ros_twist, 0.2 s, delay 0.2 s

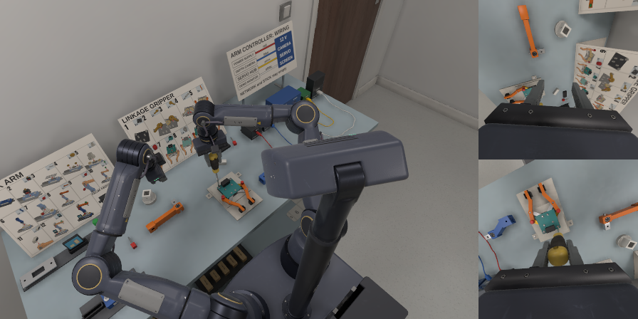R 497 -110 198, -4 2 -100, 29 96 1, 33. L 551 77 255, 34 -27 -90, 91 -16 39, 55. Base. Camera -112 228 1007, 52 -39 -76, -66 -75 -6

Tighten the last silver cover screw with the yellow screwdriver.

right_twist: {linear: {x: 0.002, y: 0.000, z: -0.011}, angular: {x: 0.00, y: 0.00, z: 0.00}}
right_gripper: {position: 0.000}
left_twist: {linear: {x: 0.000, y: 0.000, z: 0.000}, angular: {x: 0.00, y: 0.00, z: 0.00}}
left_gripper: {position: 0.055}
cmd_vel: {linear: {x: 0.000, y: 0.000}, angular: {z: 0.00}}
